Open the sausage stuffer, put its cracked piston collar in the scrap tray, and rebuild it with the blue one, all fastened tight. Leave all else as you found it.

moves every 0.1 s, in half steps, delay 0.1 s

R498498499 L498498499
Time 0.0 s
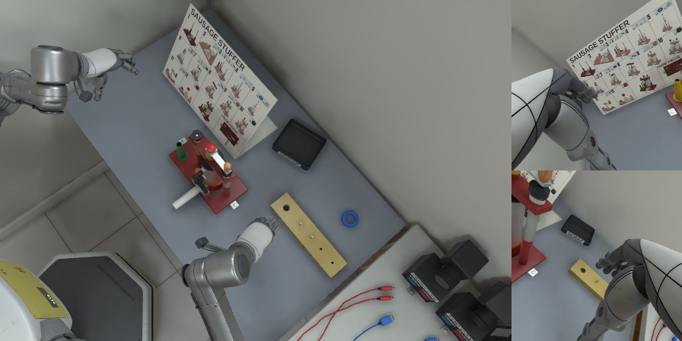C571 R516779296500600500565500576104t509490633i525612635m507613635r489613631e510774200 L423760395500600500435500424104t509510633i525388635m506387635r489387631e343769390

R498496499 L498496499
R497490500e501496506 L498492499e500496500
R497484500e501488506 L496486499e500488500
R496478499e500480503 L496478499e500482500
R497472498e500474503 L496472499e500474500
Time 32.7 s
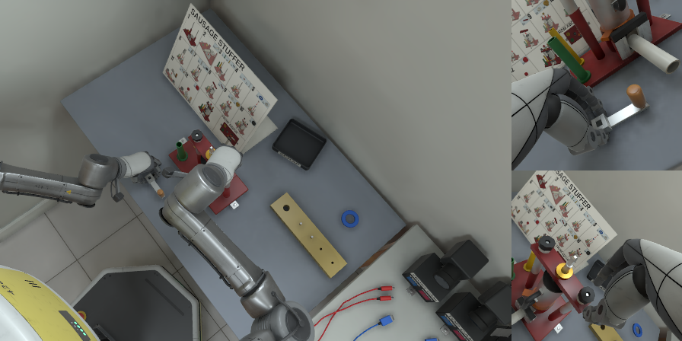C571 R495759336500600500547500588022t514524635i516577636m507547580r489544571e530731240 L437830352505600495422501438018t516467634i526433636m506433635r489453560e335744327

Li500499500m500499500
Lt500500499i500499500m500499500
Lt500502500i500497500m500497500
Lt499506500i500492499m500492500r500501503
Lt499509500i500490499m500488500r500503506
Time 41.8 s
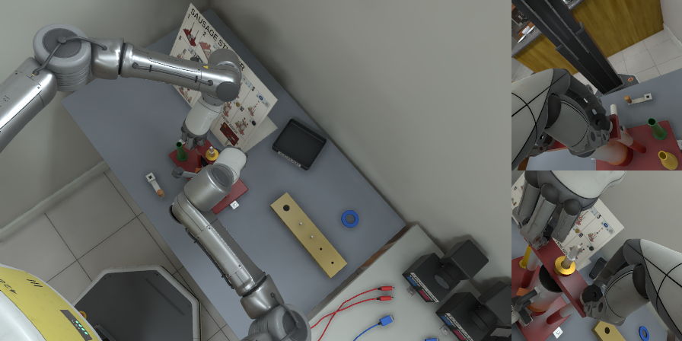C571 R499770339500600500545500589011t515531634i516569635m507547576r489544567e528734239 L478770365500600500552500586021t516467634i526430635m506431635r489457568e417687367

R499498498501440502500t503531488m500500497r500501497 L497496497500438500500t503471489r500500497e462500517
R499498498501420502500t503531488m500500497r500501497 L497498497500418500500t503471488r500499497
R497498497500408500500t503531488m500500497r500501497 L497498497499406498500t503470488r500499497e423498526
R497498497500404500500t503531488m500500497r500501497 L497498497500402497500t503470488m500513494r500499497
R497498497500402503500t503531488m500500497 L497498497500400497500t503470488i497514495r500499497e412486523
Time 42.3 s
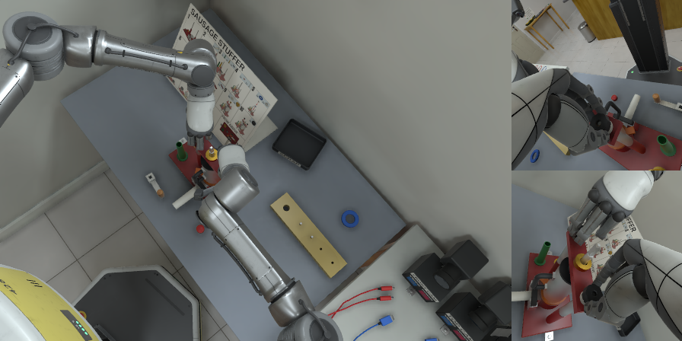C571 R499770339502600500481501598011t515532634i517570635m507547571r489545562e541721235 L478770365499600500487499599021t516468634i527431635m506431635r489456563e403686372

R499498496500402503500t503531488m500501498r500501498e537388550 L497498497499400498500t503470488
R502498496498408501500t503531488m500501498r500501499 L499498498499404498500t503470488r500499498
R502498496498414501500t503530488m500501499e490446566 L499498498502410499500t503470488r500498499e456448514
R499498496498424501500t503530488 L499498498503422497500t503470489m499513495
R499496496498436501500t503530488 L500498497500436497500t502471489i496515495
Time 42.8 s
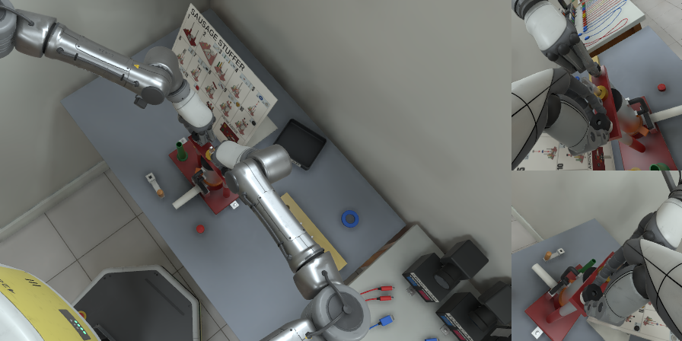C571 R499770340501600501412500547011t516532634i517570636m507548568r489546560e547697249 L478770365499600501413499549021t516467634i527430635m507431635r489453560e383674378

R499496496498444501500t503530488 L502498493500446497500t502471489e456536498
R499498496498444501500t503530488 L502498493502444499500t503471489e438590489
R499498496499428498500t504530488 L500498494502428499500t503470488
R500498494499412498500t504530488 L502498496502410499500t503470488
R500498494499404498500t504530489 L502498496502400499500t502470488i498515495
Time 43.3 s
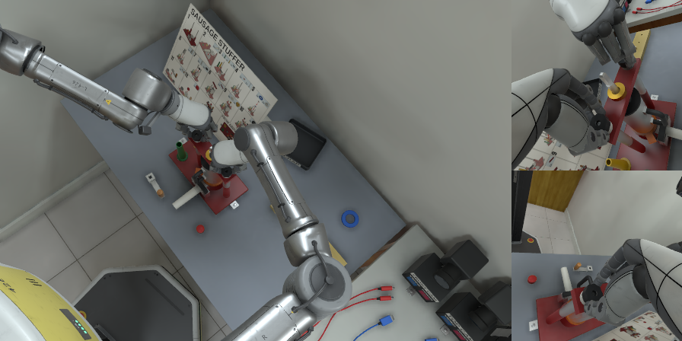C571 R499770340500600501400500494011t516532634i517570636m507548568r489546560e541697259 L478770365499600500400499498021t516468634i525431635m506431635r489453560e371687376

R500498494499402498500t504530489i505469487e419484590 L503498497502398499500t502470488
R500498494499404498500t504530488 L503498497502400499500t502470488
R502498496500412497500t504530488 L503498497503408500500t502470488
R502498496500430497500t504531488 L503496497503426500500t502470488e553552476
R502496496500450497500t504531488 L503496497503448500500t502470488
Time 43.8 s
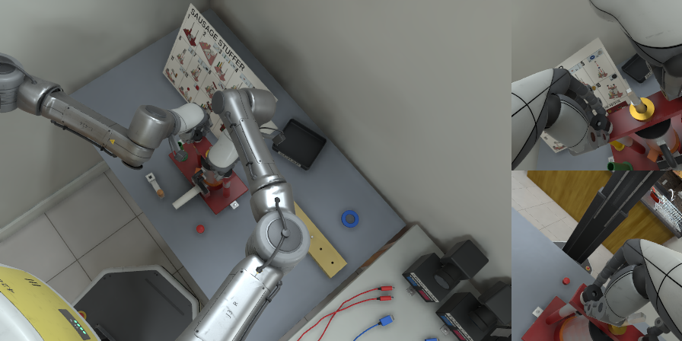C571 R499770340499600500438500422011t515532634i516570635m507548568r489546560e523694279 L478770365501600499437500422021t516468634i526431635m506432635r489453560e373713366

R502496496500472497500t504530488 L503496497503472503500t502470488
Rt504530488 Lt502470488
Rt504530488 L503496497501498502500t502470488
Rt504530488 Lt502470488
Rt504530488 L500498497t502470488
Rt504530488 Lt502470488
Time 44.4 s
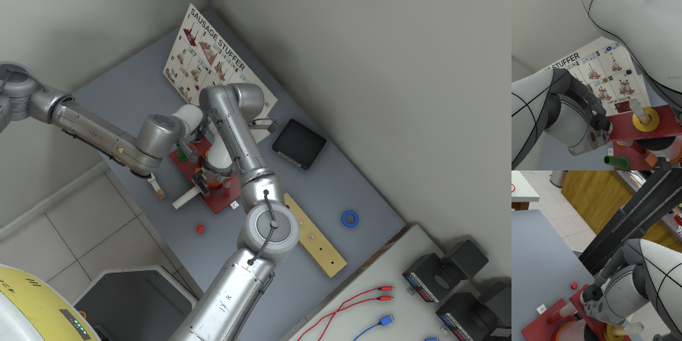C571 R499770340500600500453500412011t515532634i516570635m507548568r489546560e518694282 L478770365501600500453500412021t516468634i526431635m506432635r489453560e379718364

Rt504530488 Lt501470489
Rt504530488 Lt501470489
Rt504530488 L500498497t501470489
Rt504530488 Lt501470488
Rt503530488 Lt501470488
Rt503530488 Lt501470488m501512495
Rt503529489i505471488 Lt501472489i497514495m500512495
R503498497500498500500t501514496i502485496 L503498497500498500500t500486496i499507498m500506498
R505498496500494500500t500499500i498500500 L503496497500494500500t500500499i499500500m499500500
R510498494502508499500 L504496499501506502500t500501500i500499500
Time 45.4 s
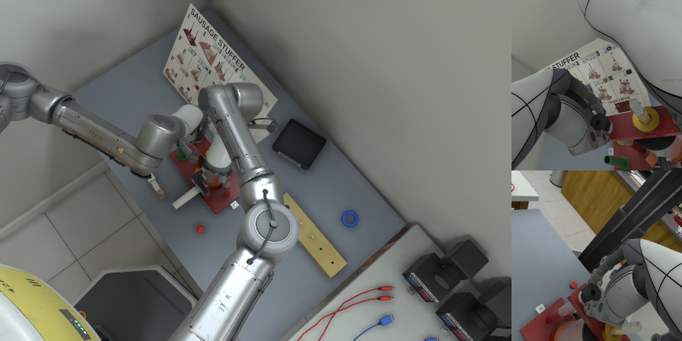C571 R498770340500600500453500412010t516532634i528569636m507548568r489546560e518694283 L478770365500600500453500412021t516468634i526431635m506432635r489453560e379718364

R506498495502530499500t500499500i497500499 L504498499501528502500m500499500
R502498496500558500500i499500499 L503498497500558500500t500499500i500499500
R500498497500582500500t500499500i500500499e549510458 L500498497499582498500t500499500i500498500m500498500e447440530
R499498498501598502500t499494500i499504500m500500501r500499501 L496498498499598498500t500503499i500495500m500495500r500501501
R500498497501608502500t499493500i500506500m500499506r500498505 L496498498500606500500t499505499i500493500m501493500r500502505
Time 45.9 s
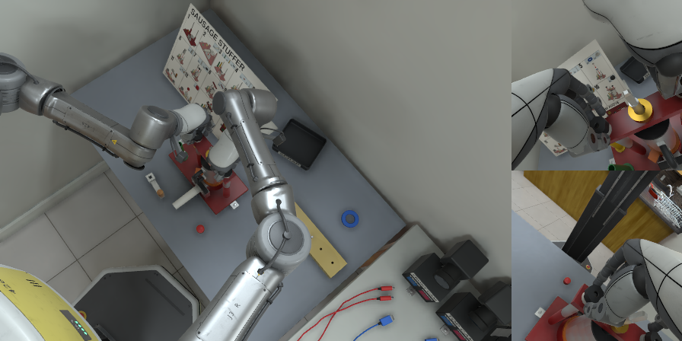C571 R499770339501600500425500434015t515530634i516574635m507548568r489546560e525695277 L479770365499600500424500435027t515472634i526429635m506430635r489453560e373711368

R502498496501606502500t499495500i500506500r500499507e572514415 L499498498499604498500i500495500r500503507e497396537
R500498494503596503500i500502500m500500506r500500507 L500496497497596500500t500502500r500503507
R499498496503586503500i500499500m500500506r500499506 L500496497497586500500t500500501r500501506
R499498496503576503500m500500506 L499496498499572498500
R499496496501566502500m500500502r500499503e531498450 L498494504499560498500r500500503e571414513
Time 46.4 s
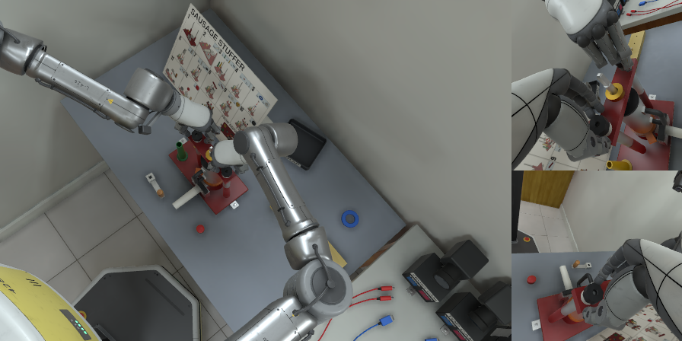C571 R499770340501600499401501516024t514524634i516579636m507548575r489545568e542698256 L478771364499600501402499518038t514477634i526423635m506423635r489457569e374684377

R499498496501560502500i500499500m500500502 L498494501500556500500e548480501
R497498497503562500500e518514456 L500496494498560501500e525544495
R495500497503574500500e501570439 L499498493498578504500
R495498497503590500500m500500501e480610430 L498498494498594501500
R499498496503604500500 L501496492498604501500
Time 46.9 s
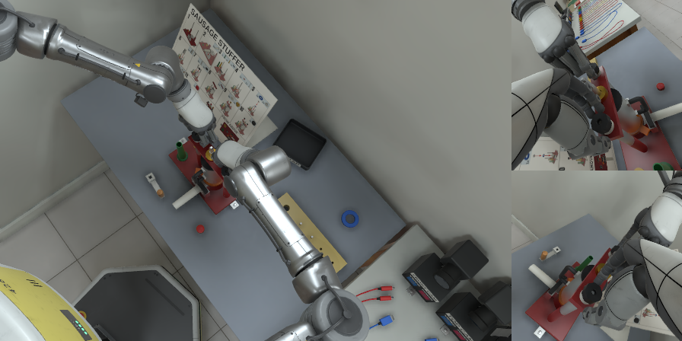C571 R499770340501600499428502570023t514523634i516578636m507547579r489544571e548703243 L478770366500600501428499570038t514476634i526423635m507423635r489457571e384680377

R499498496503610500500 L501496492498608501500
R496498498503612500500 L500496494500612503500m500499500
R497498500504612499500t500501500i500498500 L499498496500612503500t500498500m500501500e617514461
R497498500503608497500t501505500i500495500 L499498496501608504500t501494500i500504500m500505500
R496498498500602497500t501508500i500494500 L497498497501600504500i500508500
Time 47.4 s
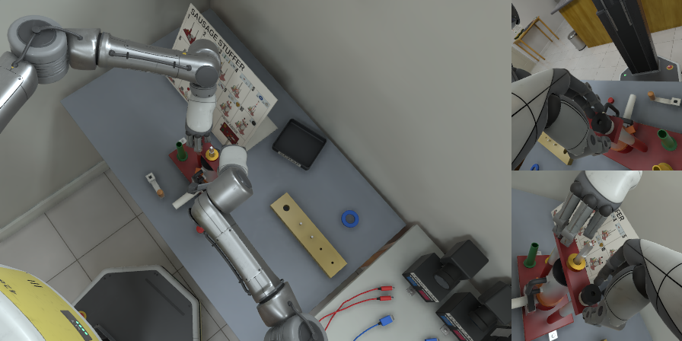C571 R500770339499600499518501598023t514524634i516578636m507547580r489544571e533731235 L478770365502600500518500598037t514476634i526423635m507423635r489457571e408688371

R495498497500582497500t501504500i500494500 L497498497501582504500t501495500i500504500m500505500e569500467
R496498498500560497500t500499500i500494500 L497498497501560502500t501495500i499504500m500505500
R497500500500518497500t500502499i500497499 L497498497501518502500t500498500i499501500m500502500
R497500500499474498500t501509498i501492498m500500499r500500499 L499498498501474502500t500495498i499504499m500502499r500500499
R499500498499436498500t501518496i502485495m500500496r500500497 L499498498501436502500t501487496i499507498m500504498r500500497
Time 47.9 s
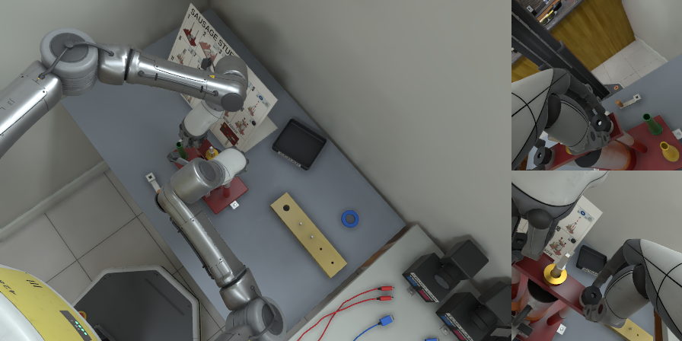C571 R499770339500600500571500571015t515527634i516570636m507547580r489544571e517741242 L478770365501600500571500571025t515470635i526428636m506430636r489457571e420687365

R500498497500414500500t502522494i503481493e581452460 L499500496500414500500t501482494i499510497m500508496e450502522
R499498496501400502500t502521494m500500496r500500497 L499498496500400500500t501481494i499511497m500509496r500500497
R499498496501392502500t502522494i503481494m500500497r500500497 L497498497500392500500t501482494m500507497r500500497
R500498497500390503500t501521494m500500497r500500497 L497498497499390498500t501481494m500508497r500500497e402494530
R500498497500390503500t501520494m500500497r500500497 L497498497500390497500t501481494r500500497
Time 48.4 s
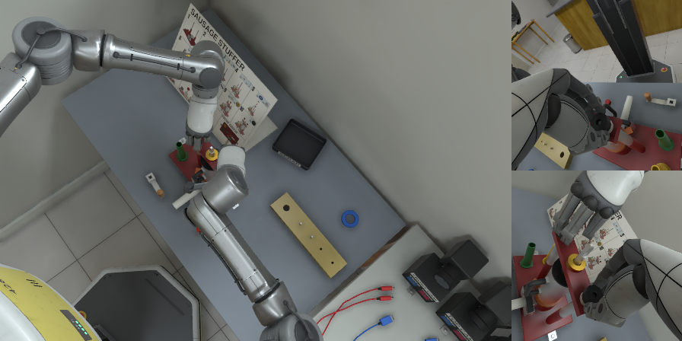C571 R499770340501600500501500600012t515530634i516569635m507547575r489544567e536728234 L478770365499600501502499600021t516468634i526429635m507431634r489457567e404688372

R502498496500392503500t501520494i503480493m500500497r500501497 L497498497500390497500t501481494r500499497
R505498496500396503500t501520494m500500497r500501497 L499498498500394497500t501481494m499507498r500499497e421468515
R503498497500410503500t501519494m500500497r500501497e502434561 L500498497499408496500t501481494r500499497e452448512
R503498497500426503500t501519494m500500497 L500498497499424496500t501481494
R503498497498434501500t501519494m500501498r500501498 L500498494499434498500t501481494r500499498e464500501
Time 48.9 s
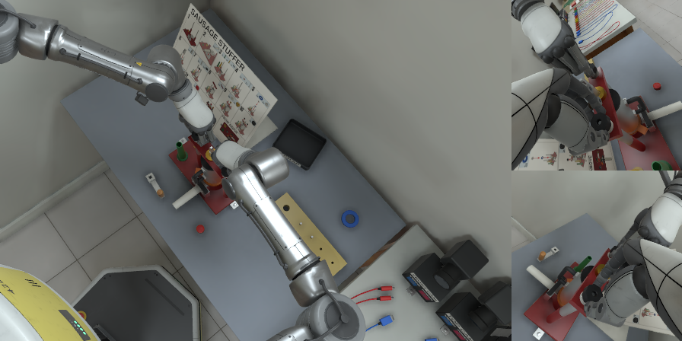C571 R499770340501600500420501560011t515531634i516570635m507547570r489545562e547702244 L478770365499600501420498560021t516467634i526429635m506432634r489456563e383678377

R503498497498434501500t501519494m500501498 L502498490499436498500t501481494e440572491
R500498497498424501500t501518495r500501499 L501500492500426497500t501481494r500498499e428620477
R500498497500414500500t501518495 L500498494500416497500t501480494m500505498
R500498497499404498500t501518495 L502498493502404499500t501480494
R502498496499396498500t501518495 L503498495502394499500t501480494
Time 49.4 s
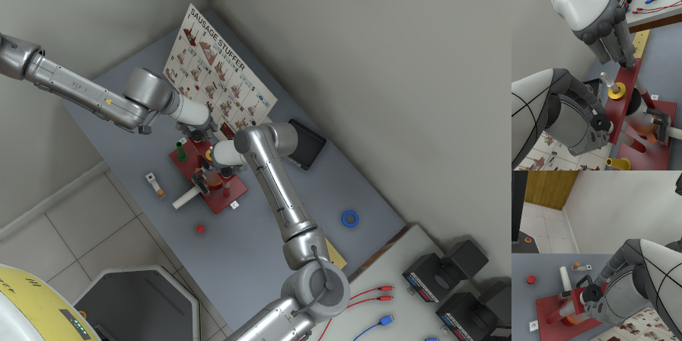C571 R499770340500600501400500497012t515532634i516570635m507548567r489546560e539700260 L478770365499600499400499498021t515468634i526430635m506432634r489454560e369694374

R502498496499394498500t500518494 L505498496503394497500t501480494
R502498496499400498500t500518494e418478586 L505498496503398497500t501479494
R503498497499416498500t500518494i504478492 L505498496503416500500t501479493
R503498497499436498500t500518494e446480548 L505498496501436502500t501479493
R503498497499464498500t500518494i504479493 L505498496501464502500t501479493
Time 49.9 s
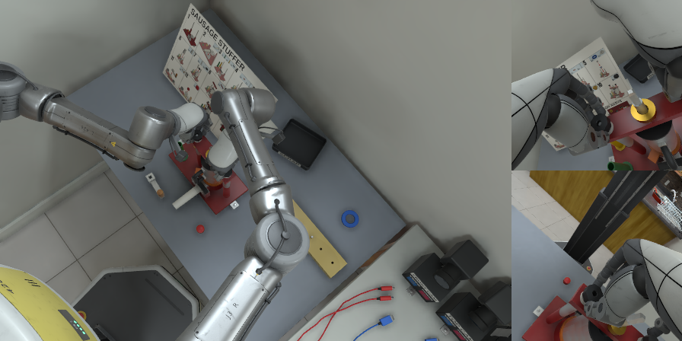C571 R499770340499600501439500421012t515532634i516570635m507548567r489546560e522695279 L478770365501600500439500421021t515469634i526430635m506432634r489453560e374719363

Rt500518494 L505498496501486502500t501479493
Rt500518494 Lt501479493
Rt500518495 Lt501479493
R502498496500500500500t500518495 L502498496500500500500t501479493
Rt500518495 Lt501479493
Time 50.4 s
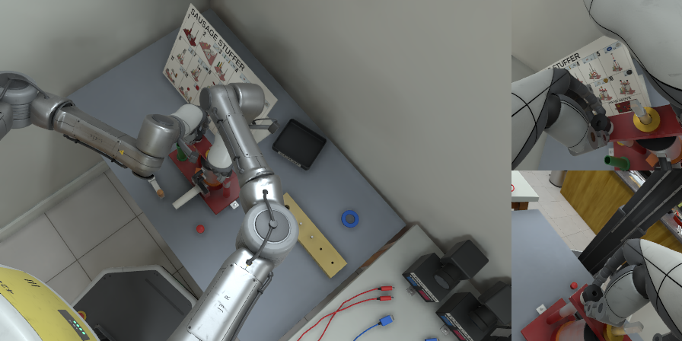C571 R499770340500600500452500412012t515532634i517570635m507548567r489546560e518694282 L478770365501600500453500412021t515468634i526430635m506432634r489453560e378722361

Rt500518494i503478492 L503498497t501480493
Rt500518494 Lt501480493
Rt500517495i503479493 L503498497t501481494
R503498497500498500500t500509498i501490497 L503498497501498502500t500491498i499504499m500502499
R503498497502496499500t500501500i500501500 L506498498501494502500t500500501i500499500m500499500
R505498496502508499500t500499500 L506498498500508503500t500501500
R505498496500530500500 L505498496500530503500m500499500
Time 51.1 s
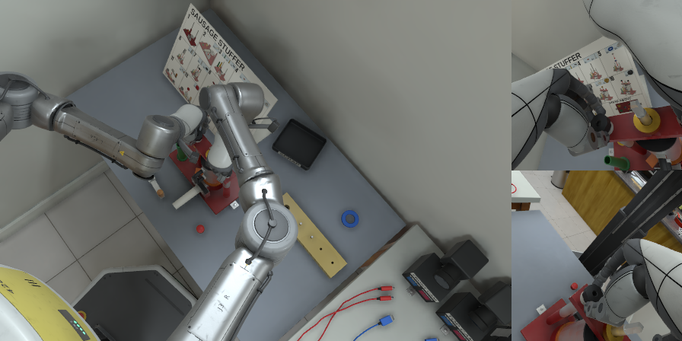C571 R499770340500600500454500411013t515531634i517572635m507548567r489546560e518694283 L478770365501600500454501411023t515470634i526430635m506432634r489453560e379723361

R502498496500558500500t500499500i501500500 L502500496500558500500t500499499i500498500m500499500
R499498496500582500500t500498500e550510457 L500500497500582500500t500499499i500498500m500498500e448440534
R497498497500598500500t499494500i500503500m500500501r500500501 L499498498500598500500t500503499i500494500m500494500r500501501
R499498498501608502500i499504500m500499506r500498505 L497498500498606501500t499504499m500493500r500502505
R500498497503606503500i498504499m499500507r500499506e574516414 L497498500497604500500t499504500r500501506
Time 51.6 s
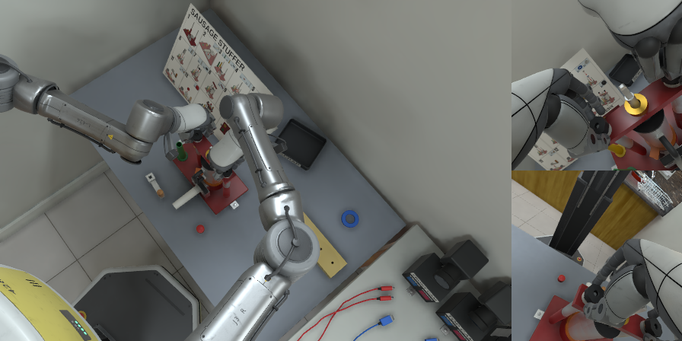C571 R499770339501600499414501449017t515528634i518575636m507548568r489546560e529696273 L479770364500600501413500450030t515473634i526427635m506428635r489453561e369711367

R500498494503598503500m499500507r500499506 L497496500497598500500m501498501r500501506
R499498493503590503500i499500500m500500506r500499506 L499496498499590498500t500501501m501499501r500501506
R499496496501582502500m500499504 L498494501499578498500
R499496496501576502500m500499504r500499503e534498445 L500494503500570500500t500499500r500501503
R497498497503574503500m500500502 L500494500498570501500e552496500
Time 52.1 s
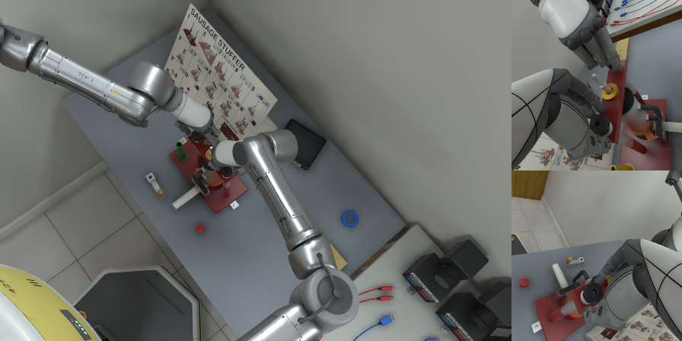C571 R500770340501600499405502532022t514524634i516579635m507547578r489544570e544698253 L478770365500600501405500533038t514477634i526423635m507423636r489456570e375683377

R495500497503582503500m500500502r500500501e509556437 L499496496497582503500
R495498497501592502500e486608425 L498496491497594503500
R496498495503602500500 L501494492498604501500
R497496497504610499500 L502496493498610501500
R497498497504612499500 L502496493498612501500
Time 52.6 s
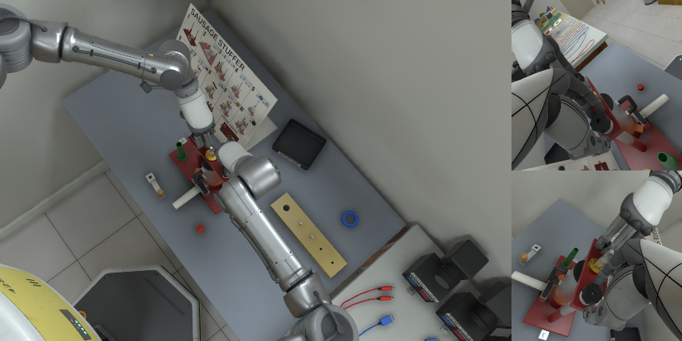C571 R499770339501600498455502589022t514524634i516578635m507547580r489544571e545713237 L478770366501600501455499589037t514476634i526423635m507423636r489457571e390686375

R499498498503612500500 L500496494500612503500m500501499e622508464
R497498500503610500500t500503500i500495500 L499496496500608503500t501497500i500503500m500505499
R496496498503606497500t501506500i500492500 L499496496501604504500t501493500i500507500m500505500
R496496498500588497500t501509501i500494500 L498496494501588504500t501491500i500509500e576498466
R496498498500566497500t500499500i501494500 L498496494500566503500t501497500i500504500m500504500
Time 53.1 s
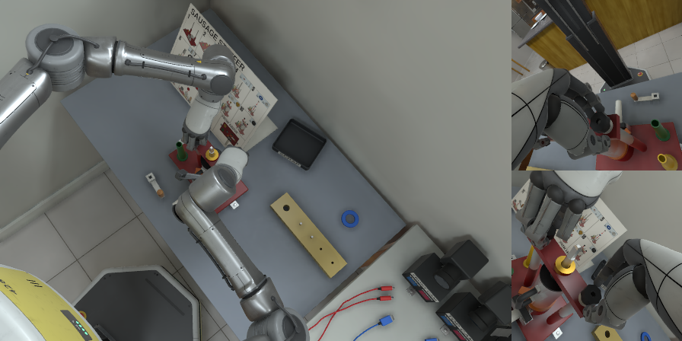C571 R500770339499600500550501587018t515526634i516574636m507547580r489544571e525737238 L479770365502600500550499587031t515474634i526426635m507426635r489457571e415689367

R496498498500526497500t500501499i501497499 L499496496500526503500t500497500i499498500m500505500
R497498500502484499500t501508497i502490497m500500498r500500498 L499498496500482503500t500497499i499503499m500502499
R499498498500444500500t501517495i502483494m500500496r500500497 L499498498501444502500t501488497i499508498m500504498r500500497
R499498498500418500500t502520494i503481493r500500497 L499498498500418500500t501482494i499511497m499507496e454504520
R499498498500402500500t502519495i503481494m500500497r500500497 L497498497500400500500t501481494i498511497m499509496r500500497
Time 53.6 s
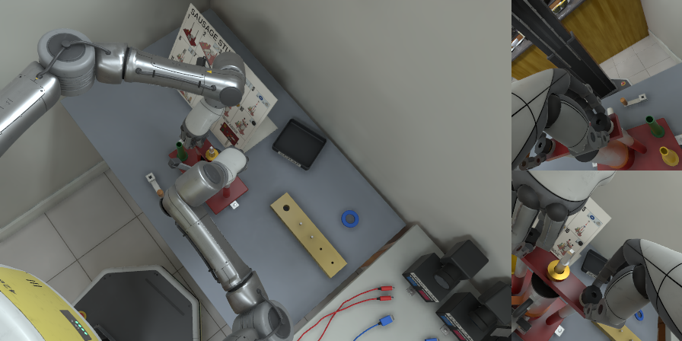C571 R499770339500600500557500582013t515529633i517569635m507547578r489544570e522739240 L478770365500600500557500582023t515468634i526428635m507430635r489457570e417689366

R499498496501394502500t501519495m500500497r500500497e592420472 L497498497499392498500t501482494r500500497
R499496496500392503500t501519495m500500497r500500497 L497496497499390498500t501482494i498511497m500507498r500500497e402494530
R499496496500390503500t501518495m500500497r500500497 L497496497500390497500t501481494r500500497
R500498497498392504500t501518495m500500497r500501497e555386537 L497496497500392497500t501481494r500499497
R502498496498394504500t501518495m500500497r500501497 L497498497500392497500t501481494r500499497
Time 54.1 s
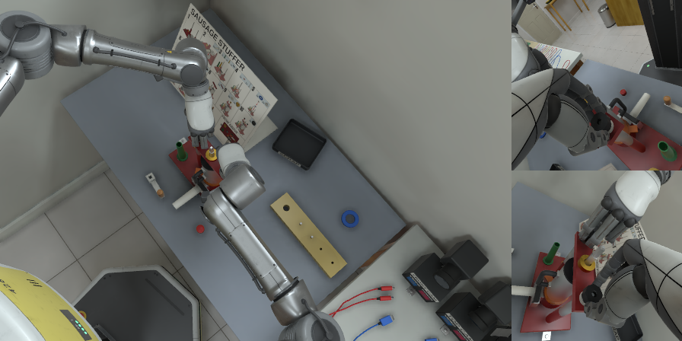C571 R499770340502600499466501594011t515531633i517570635m507547573r489544565e543717236 L478770365499600501466498594021t516467633i526429635m506432634r489456565e394687374

R502498496500406503500t501517495m500500497r500501497 L499498496500402497500t501481494r500499497e439458512
R502498496500418503500t501517495m500501497r500501498 L499498496499416496500t501481494
R502498496498426504500t501517495 L500498494497426497500t501481494r500499498e455510499
R502498496497424503500t501516495r500502499 L502498490499426498500t501481494e436586484
R502498496498416501500t501516495m500501499 L502498490500418497500t501481494r500498499e434624469
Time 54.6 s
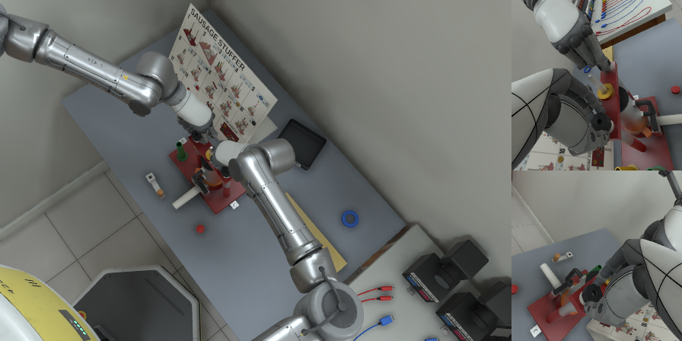C571 R499770340501600501408500539011t516532633i517570635m507548569r489545561e545700250 L478770365499600500408499538021t516468634i526430635m507432634r489455561e377681377

R502498496499408498500t501516495 L502498493502408496500t501480494m500505498e454626461
R500498494499400498500t501516495 L502498493503400497500t501480493
R503498495499396498500t501516495 L505498493502394499500t501480493
R503498495497396500500t501516495i503479492 L505498493502394499500t501480493
R503498495499404498500t501516495i503479493 L505496493502402499500t501479494
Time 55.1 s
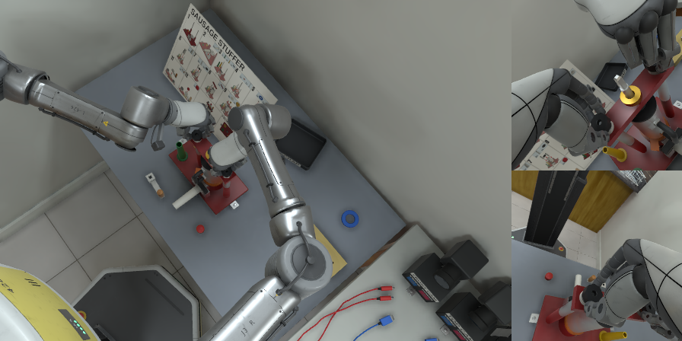C571 R499770340500600501410500456012t516532633i517570635m507549568r489547560e531697270 L478770365499600499410499456021t515469634i525431635m507432634r489453560e368711367

R505498496497422497500t501516495e433484557 L506496495502422499500t501479494
R505498496497446497500t501517495e451480541 L506496495503444500500t501480494
R505498496500472497500t501516495 L505496496503470500500t501479493
R505498496t501516495 Lt501479493
Rt501516495 Lt501479493
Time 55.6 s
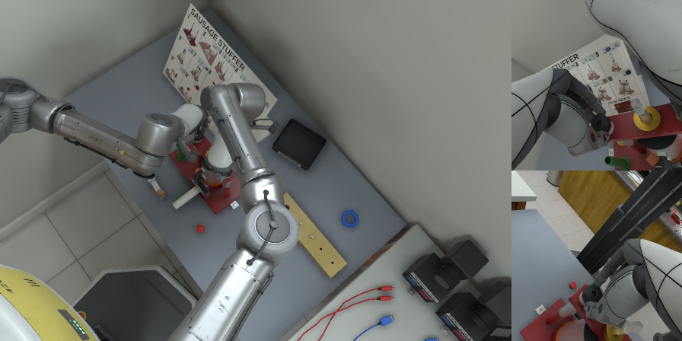C571 R498770340499600500452500412012t515531633i517570635m507549568r489547560e518694282 L477770365501600500452500412021t515469634i525431635m507433634r489453560e378725359

Rt501517495 Lt500479493
R502498496500500500500t501517495 L500498497t500479494
Rt501517495 Lt500479494
Rt501517495 L503498497t500480493
R502498496t501517495 Lt500480493
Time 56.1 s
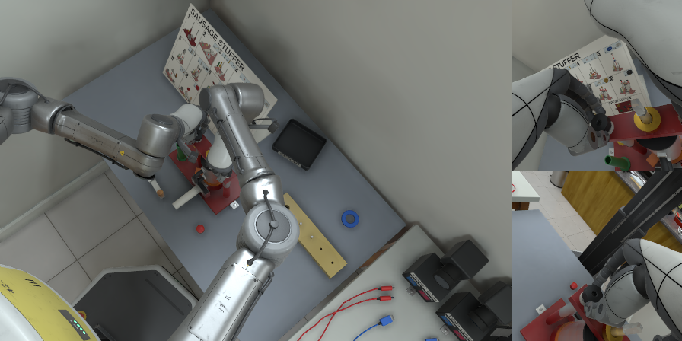C571 R498770339499600500453500412012t515531633i517570635m507549568r489547560e518694282 L477770365500600500452500412021t515469634i525430635m507432634r489453560e378725359

Rt500513496i502483494 Lt500483495i499508498m500503499
R505498496502498499500t500505499i501494499 L505498496500496500500t500494499i500503500m500501500
Rt500499500i500501500 L507496496t500500501i500499500m500499500
R506498498499514498500 L507496496501512502500t500501500
R503498497500538500500 L505498496501536502500i500499500m500499500
R502500496500566500500t500499500i501500500 L502500496500566500500t500499499i500498500m500499500
R499498496500590500500t500497500i501501500e558512451 L500498497500588500500t500501499i500497500m500497500e443434538
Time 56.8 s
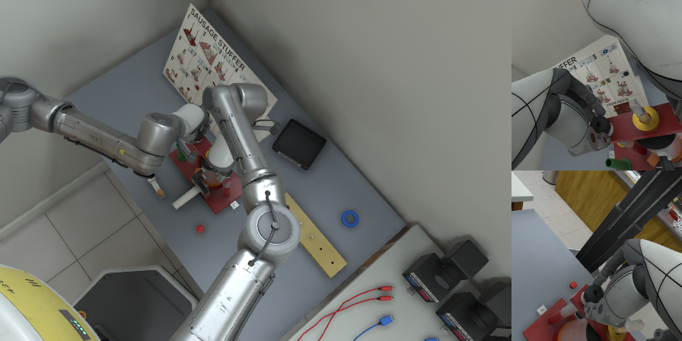C571 R499770340500600500444500417015t515530633i517573636m507549568r489547560e520694281 L478770365500600501444500417026t515472634i526430635m506431634r489453560e376723360

R499498498503604500500t499496500i500503500 L497498497499602498500t499504500i500494500m500493500r500501503
R499498498501608502500 L499498498497608500500t499505500m500492500r500501505
R499498496501606502500i500501499e571514413 L499498498497604500500m500495501r500501506
R499498496503600503500m500500501r500499501 L500496500497596500500t500501500r500501506
R499496496503592503500t500499500i500501500m500499506r500498505 L498494501499588498500i500499500r500501505
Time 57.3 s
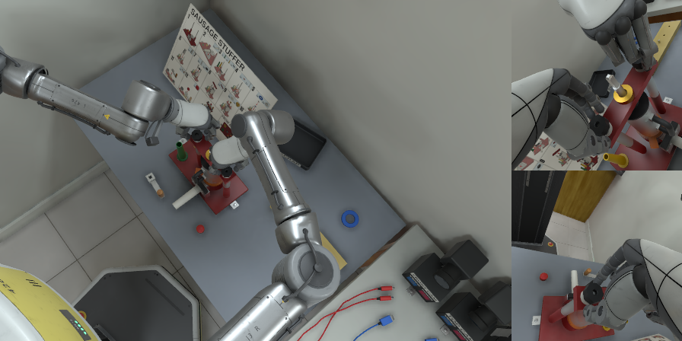C571 R499770340502600499400502491020t515526633i517576635m507549568r489547560e538697263 L478770364499600501400499493038t514477634i526423635m506423635r489454565e367702371

R499496496503584503500t500498500i499501500r500499506e542502432 L498494501499582498500r500502504
R499496496503580503500m500500506r500499506 L498494501498576501500e562454511
R496500495503586503500i499500500m500500506r500499505e518540435 L500494497498582501500r500501502e560516496
R493498495503596503500t500499501m500499506r500498504e492600423 L502494493498596501500
R493498495504606502500m500500502r500499503e469624429 L501496492497606503500
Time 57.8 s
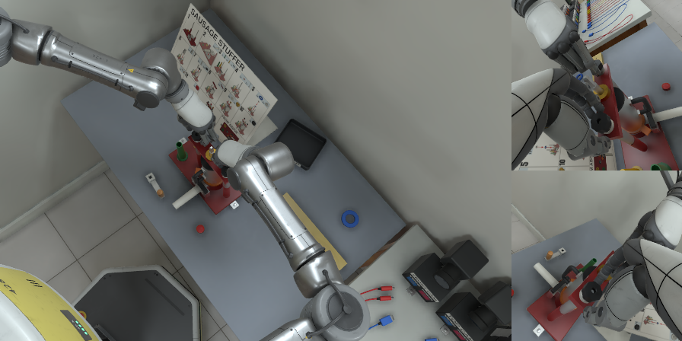C571 R500770340501600499423502563022t514524633i516577635m507548575r489545568e548700245 L478770366500600502422499563038t514477634i526422635m506423635r489457571e380685376

R497496497503610500500m500500502e449622449 L501496492497610503500
R496496498503612500500r500500501 L499496493497612503500
R496498498504614499500 L499496496500612503500
R496498498504610499500t501504500i500497500 L499496496500610503500t500497500i500503500m500503500
R494496500502606499500t501506500i500494500e412566541 L499496496500606503500t501493500i500506500m500505500e601498461
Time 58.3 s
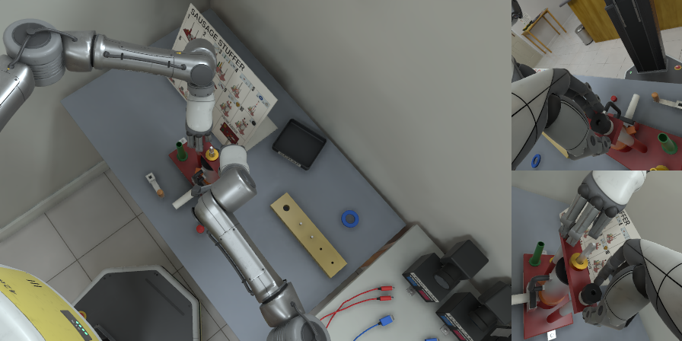C571 R500770339500600499510501600023t514523634i516578635m507547579r489544571e534730234 L478770365501600500510499600038t514477634i526422635m506423635r489457572e404691371

R494496500502592499500i500491500 L499496496501590504500t502491500i500510500
R496496498500572497500t501505500i500495500 L499498496503570503500t501496500i500505500m500505500
Rt500500499i500495500 L499498496t500497500i500499500m500505500
R497498500502492499500t501506499i501496499 L499498498501492502500i499503499m500501499
R497498500502450499500t501513496i502487496m500500497r500500497e550474476 L499498498501450502500t501490497i499507498m500503498r500500498
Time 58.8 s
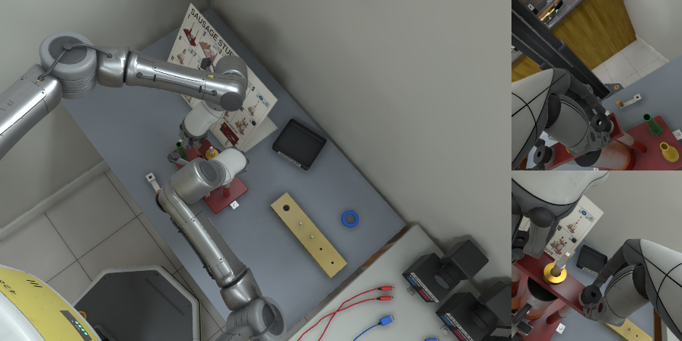C571 R499770339500600500571500571015t515528634i516571636m507547580r489543571e518741242 L478770365501600500571499571025t515470634i526427636m506430636r489457572e419690365

R499498498500422500500t502522494i503481493 L497498497500422500500t501484495i499511497m500507497r500500497e456500519
R499498498501404502500t502522493i503481493m500500496r500500497 L499498496500404500500t502481494i499512497m500509497r500500497
R497496497501394502500t502522494i503481494m500500497r500500497 L497498497499394498500t501481494i498511497r500500497
R499496496500392503500t502521494m500500497r500500497 L497496497499390498500t501481494i498512497r500500497e404504529
R500496497500392503500t501520494i503480493m500500497r500500497 L497496497499390498500t502480494r500500497
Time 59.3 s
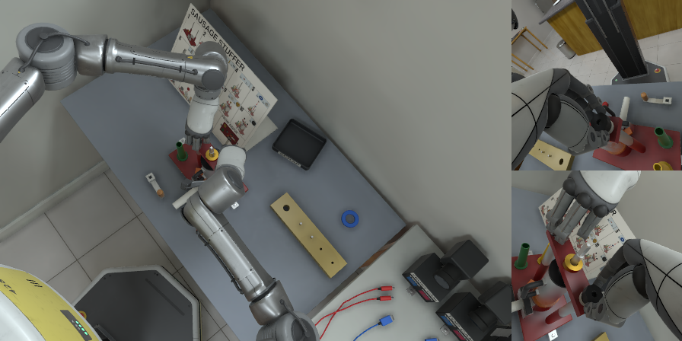C571 R499770340502600499509500600012t515530634i516569635m507547576r489544567e534730235 L478770365500600501509499600021t516468634i526430635m507432634r489457568e405691371

R500498497501392504500t501520494m500500497r500501497 L497498497499392498500t502480493i498511497r500500497e399490520
R502498496500394503500t501520494m500500497r500501497 L499498498500392497500t502480494r500499497
R502498496500400503500t501520494m500500497r500501497e512416566 L499498498500398497500t502480494r500499497
R502496496498410504500t501519494m500500497 L497498497500408497500t501480494r500499497
R500496497497416503500t501518495m500501497r500501498 L500498494500416497500t501480494e438534492
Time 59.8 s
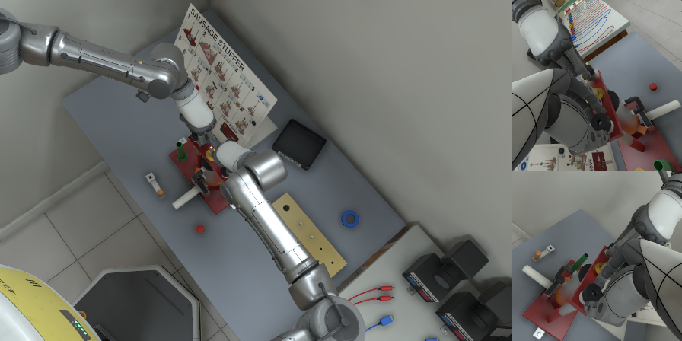C571 R499770340502600500423501564011t516532634i516571635m507548571r489545562e547703243 L478770365498600501423498564021t516468634i526430635m507432634r489456563e380687376

R500496497498412501500t501518495 L502498490500416497500t501481494r500499498e430612467
R500496497498406501500t501517495i504478493r500502499 L501498492500408497500t501480494e442644450
R499498496498400501500t501517495 L502498493502398496500t502479493r500498499
R500498494497394500500t501518495 L503498495503392497500t502479493m500506498
R503496495499392498500t500518494i503477492 L503498495503392497500t502479493
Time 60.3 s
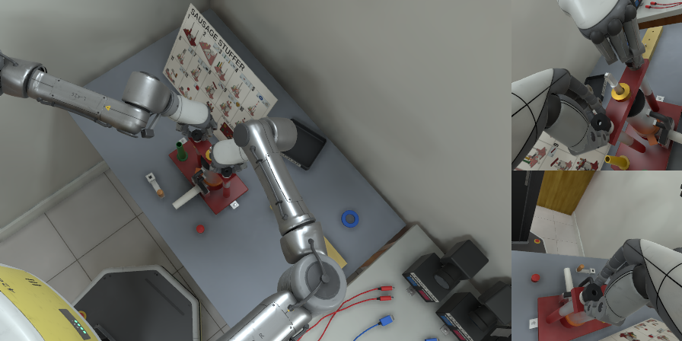C571 R499770340500600501401500486011t516532634i517571635m508548568r489547560e537699263 L478770365499600499401499487021t515468634i526430635m507432634r489454560e366709368

R502496496499396498500t500518494 L503498495502396499500t502479493
R502496496499412498500t501518495i504478493e426482568 L506496495503410500500t502479493
R503498495499432498500t500518494i504477492 L506498495503430500500t502479493
R503498495499456498500t501518494e463480534 L505496496503456500500t502479493
Rt501518494 L505496496501480502500t502479493i499509497m500505498
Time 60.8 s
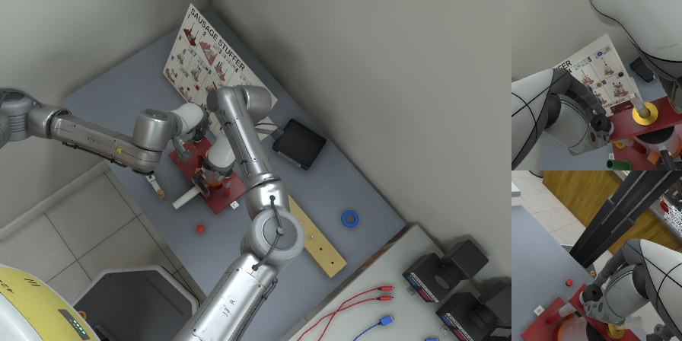C571 R499770340499600500445500416012t515532634i516570635m508548568r489547560e520695281 L478770365501600499445500417021t515469634i526431635m507433634r489453560e376731355

R503498497500496497500t501519494 Lt502478493
Rt501519494 Lt502478493
Rt501519494i504479492 Lt502478493
R502498496500500500500t500519494 L502498496500500500500t502478493
Rt500519494 Lt502478493
